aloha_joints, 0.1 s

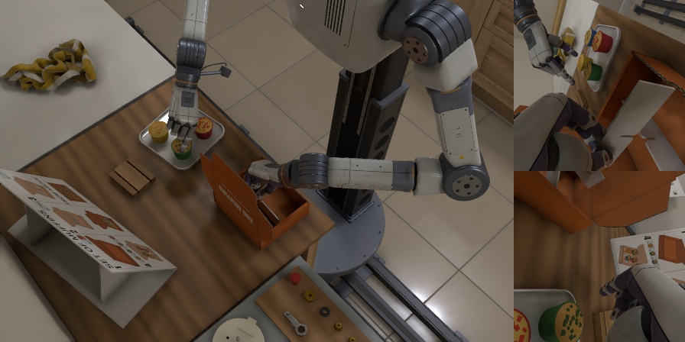R joints -9 55 -38 113 20 -24 -12, 384 -229 868, 38 -13 -92, 49 87 8, 55, tips 15 0 125, 15 95 127, 6 44 74, -10 40 66, -21 39 60. L joints -6 30 -40 113 37 -42 -66, 357 44 877, 49 -8 -87, 7 100 -5, 0, tips 15 -40 124, 24 -53 125, 6 -54 125, -10 -43 56, -22 -42 51. Torso joints 877. Base. Camera 830 613 2164, -34 -41 -85, -76 65 0
[-0.106, 0.531, -0.704, 1.980, 0.638, -0.736, -1.153, 0.00, 0.015, -0.040, 0.124, 0.024, -0.053, 0.125, 0.006, -0.054, 0.125, -0.010, -0.043, 0.056, -0.022, -0.042, 0.051, -0.162, 0.964, -0.665, 1.977, 0.345, -0.414, -0.218, 0.57, 0.015, 0.000, 0.125, 0.015, 0.095, 0.127, 0.006, 0.044, 0.074, -0.010, 0.040, 0.066, -0.021, 0.039, 0.060, 0.877, 0.000, 0.000, 0.000]

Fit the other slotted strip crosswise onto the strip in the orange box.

[-0.089, 0.517, -0.719, 1.914, 0.654, -0.685, -1.182, 0.00, 0.016, -0.051, 0.120, 0.022, -0.046, 0.123, 0.005, -0.049, 0.123, -0.010, -0.043, 0.056, -0.021, -0.042, 0.051, -0.162, 0.964, -0.664, 1.978, 0.344, -0.414, -0.218, 0.50, 0.015, 0.004, 0.124, 0.015, 0.090, 0.125, 0.006, 0.044, 0.074, -0.010, 0.040, 0.066, -0.021, 0.039, 0.060, 0.877, 0.000, 0.000, 0.000]
